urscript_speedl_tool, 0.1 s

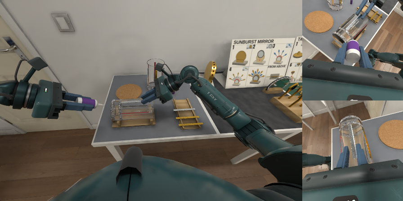R -30 331 337, -82 58 -4, -6 -2 100, 20. L -214 262 246, 64 65 40, 53 0 -85, 31. Base. Head -8 45. Camera 463, 0 71 71, 100 0 0

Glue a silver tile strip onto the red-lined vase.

speedl(in_tool([0.018, 0.001, -0.032, 0.00, 0.00, 0.00]), a=5) # right
rq_move(209) # right
speedl(in_tool([0.000, 0.000, 0.000, 0.00, 0.00, 0.00]), a=5) # left
rq_move(196) # left
set_base([0.000, 0.000, 0.00])
set_head([0.00, 0.00])
